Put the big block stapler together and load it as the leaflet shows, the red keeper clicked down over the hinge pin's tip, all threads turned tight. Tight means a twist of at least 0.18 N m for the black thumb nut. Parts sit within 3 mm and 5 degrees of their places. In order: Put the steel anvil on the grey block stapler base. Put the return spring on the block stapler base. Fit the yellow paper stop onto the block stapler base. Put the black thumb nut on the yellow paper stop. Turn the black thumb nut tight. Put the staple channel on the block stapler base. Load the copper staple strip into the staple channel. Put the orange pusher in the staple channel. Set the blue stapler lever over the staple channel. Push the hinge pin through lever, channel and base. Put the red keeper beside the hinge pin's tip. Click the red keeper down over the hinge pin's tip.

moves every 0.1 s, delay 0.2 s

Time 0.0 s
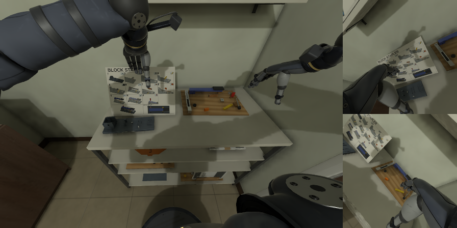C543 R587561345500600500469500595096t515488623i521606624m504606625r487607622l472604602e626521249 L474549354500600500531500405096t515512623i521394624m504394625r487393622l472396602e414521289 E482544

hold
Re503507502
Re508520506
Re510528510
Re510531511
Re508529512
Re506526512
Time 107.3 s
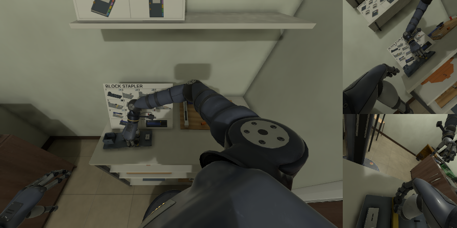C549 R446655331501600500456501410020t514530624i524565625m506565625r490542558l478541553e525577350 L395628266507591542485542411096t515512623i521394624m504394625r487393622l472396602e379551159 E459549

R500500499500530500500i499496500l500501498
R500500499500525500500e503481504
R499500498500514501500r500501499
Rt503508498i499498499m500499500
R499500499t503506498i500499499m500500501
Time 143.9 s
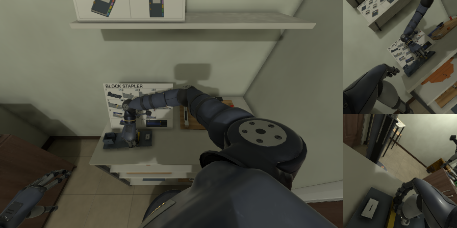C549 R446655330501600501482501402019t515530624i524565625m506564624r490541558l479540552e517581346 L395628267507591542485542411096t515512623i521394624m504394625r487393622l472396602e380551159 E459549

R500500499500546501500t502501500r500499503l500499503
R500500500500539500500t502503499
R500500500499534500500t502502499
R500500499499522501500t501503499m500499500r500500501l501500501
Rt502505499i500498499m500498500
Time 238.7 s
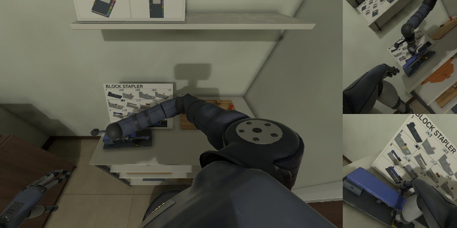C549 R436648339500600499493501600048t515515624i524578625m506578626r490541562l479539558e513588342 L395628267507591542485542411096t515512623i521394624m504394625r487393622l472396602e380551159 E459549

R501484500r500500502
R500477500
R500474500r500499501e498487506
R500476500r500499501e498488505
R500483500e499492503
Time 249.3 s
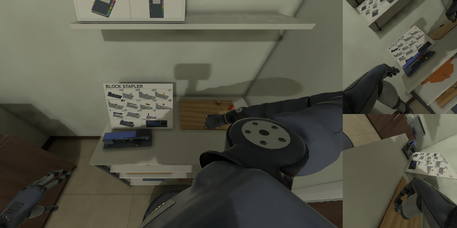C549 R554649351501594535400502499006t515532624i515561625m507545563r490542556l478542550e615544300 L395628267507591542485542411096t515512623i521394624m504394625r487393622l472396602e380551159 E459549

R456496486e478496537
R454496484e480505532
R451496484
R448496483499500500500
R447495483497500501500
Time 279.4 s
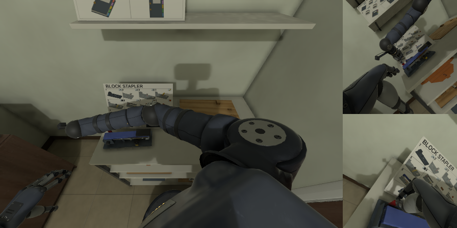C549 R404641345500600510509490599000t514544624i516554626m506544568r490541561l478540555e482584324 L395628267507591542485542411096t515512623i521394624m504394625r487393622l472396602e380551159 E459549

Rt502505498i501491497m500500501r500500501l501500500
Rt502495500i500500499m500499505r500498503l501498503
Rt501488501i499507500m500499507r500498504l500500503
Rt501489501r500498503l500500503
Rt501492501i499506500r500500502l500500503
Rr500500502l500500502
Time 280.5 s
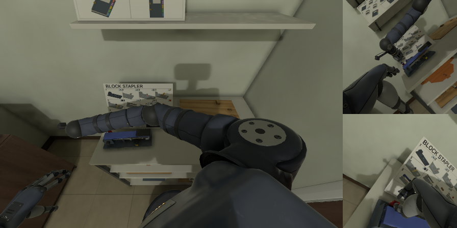C549 R404641345500600510509490599004t515533624i515561625m507543574r490540566l478539559e482584324 L395628267507591542485542411096t515512623i521394624m504394625r487393622l472396602e380551159 E459549

R501501501500489500500
R501504500
R500507500500498500500
R500507500
R500505500
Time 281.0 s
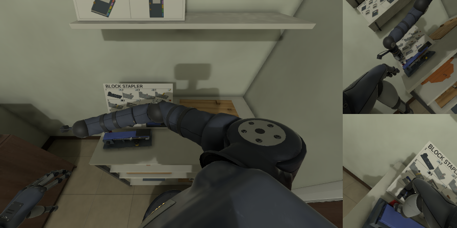C549 R404642345499600510493490599004t515533624i515561625m507543574r490540566l478539560e486585328 L395628267507591542485542411096t515512623i521394624m504394625r487393622l472396602e380551159 E459549

R500505500
hold
Rt500498500
hold
Rt501497501
Rt501497501
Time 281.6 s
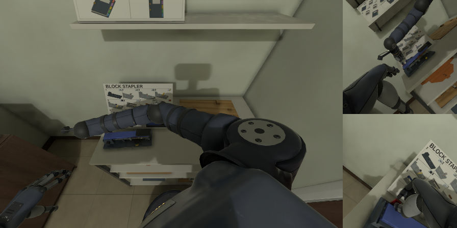C549 R404644345499600510492490599003t514534624i515561625m507543574r490540566l478539560e486586328 L395628267507591542485543411096t515512623i521394624m504394625r487393622l472396602e379551160 E459549

Rt501501501i500496500
Rt501503501i501495500
Ri501495500
Rt501504500i501495500
Rt501505500i501495500
Ri500498500
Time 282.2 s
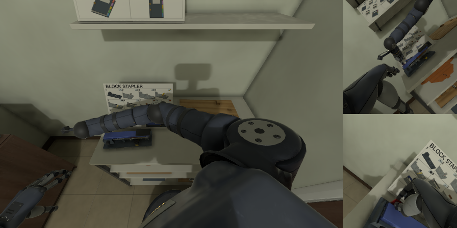C549 R404644345499600510492490599000t514537624i516557626m507543574r490540566l478539560e486586328 L395628267507591542485543411096t515512623i521394624m504394625r487393622l472396602e379551160 E459549

Rt501503499i500496498
Rt501508497i501490496m500500498r500500498l501501498
Rt502514494i503484493m500500497r500500497
Rt502515494i503484493m500500497r500500497l501500497
Ri503485494m500500497r500500497l501500497
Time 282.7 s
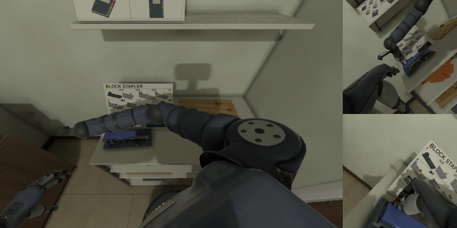C549 R404644345499600510492490599000t515538624i516554626m507543574r490540565l479539560e486586328 L395628267507591542485543411096t515512623i521394624m504394625r487393622l472396602e379551160 E459549

Rm500500497r500500497
Rm500500497r500500497l500500498
Rm500500497r500500497l500500498
R500503501
Rm500500497r500501497l500501498
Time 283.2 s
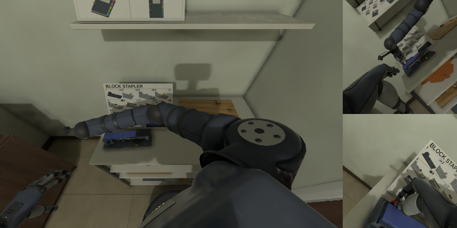C549 R404644345499600510492490599000t515539624i518553625m507544569r490540561l479539556e486586327 L395628267507591542485543411096t515512623i521394624m504394625r487393622l472396602e379551160 E459549

R500502501
hold
R500501501m500501498r499501499l500501498
R500500501
hold
Rm500501499r500502499
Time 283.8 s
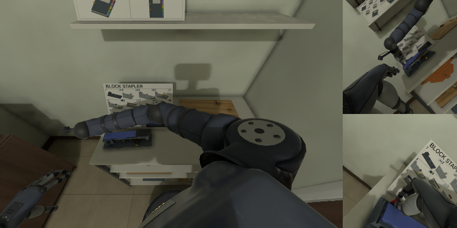C549 R404644345499600510492490599000t516539624i519553625m507544564r490541557l478541552e486586327 L395628267507591542485542411096t515512623i521394624m504394625r487393622l472396602e380551159 E459549

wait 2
Rt501508497i500493497r500499500
Rt500501500i500501500
Rt500499500i500502500
Rt500498500i500503500
Rt500496500i500503500
Rt500495500i499505500m500499503r500499502l500499501
Rt500494500i498504500m500499506r500499504l500499503
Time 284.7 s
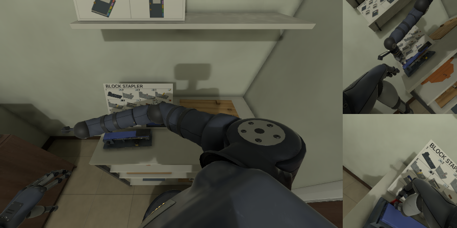C549 R404644345499600510492490599000t516537624i518556625m507545563r490542556l478541551e486586327 L395628267507591542485542411096t515512623i521394624m504394625r487393622l472396602e380551159 E459549

Ri498503500l501498504
R500498499t499494501i498502500m500500506r500499506l501499506
R500496499t499494501m500500502
R500494499t499494501m500500502r500500504l500500502
R500492500t500501500m500500502r500500502l500500502
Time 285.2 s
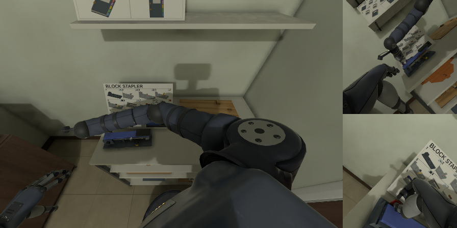C549 R404643345499600510492490599006t515532624i516561625m507544570r490540562l479539556e486586327 L395628267507591542485542411096t515512623i521394624m504394625r487393622l472396602e380551159 E459549

R501488500t500503500r500500502e501492505
R502481500m500500502e501489507
R506472497t500502500m500500502e505489510
R511463494e509486514
R517460491
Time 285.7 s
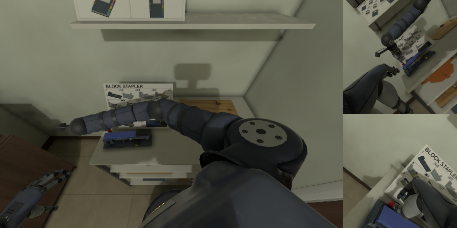C549 R405636345499600510492490599006t515531624i516562625m507544572r490540566l478539559e487583329 L395628267507591542485542411096t515512623i521394624m504394625r487393622l472396602e380551159 E459549

R519463490
R517472491
R511480494
R506489497
hold
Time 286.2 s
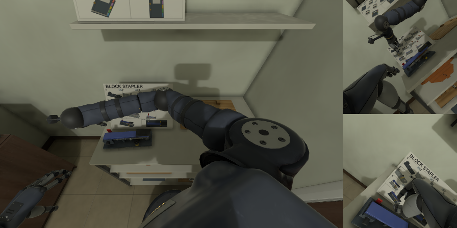C549 R413618340498599510492490599006t515532624i516562625m507544574r490540566l478539559e492577336 L395628267507591542485542411096t515512623i521394624m504394625r487393622l472396602e379551159 E459549

R501499499
hold
hold
hold
hold
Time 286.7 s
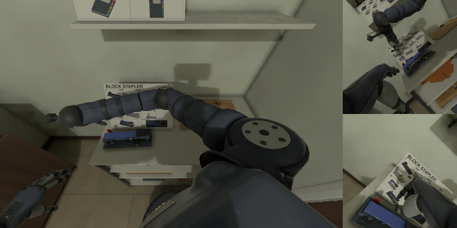C549 R414616340499600510492490599006t515532624i516562625m507544574r490540566l478539559e493576337 L395628267507591542485542411096t515512623i521394624m504394625r487393622l472396602e380551159 E459549

hold
hold
hold
hold
hold
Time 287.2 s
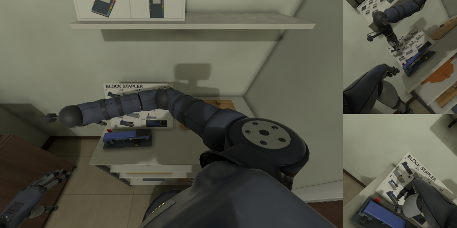C549 R414616340499600510492490599006t515532624i516562625m507544574r490540566l478539559e493576337 L395628267507591542485542411096t515512623i521394624m504394625r487393622l472396602e380551159 E459549

hold
hold
hold
hold
hold
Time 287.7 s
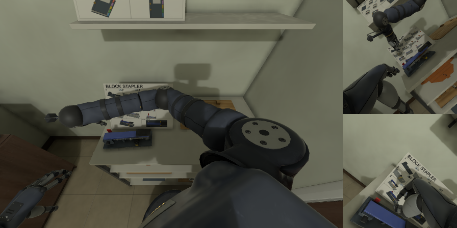C549 R414616340499600510492490599006t515532624i516562625m507544574r490540566l478539559e493576337 L395628267507591542485542411096t515512623i521394624m504394625r487393622l472396602e380551159 E459549

done
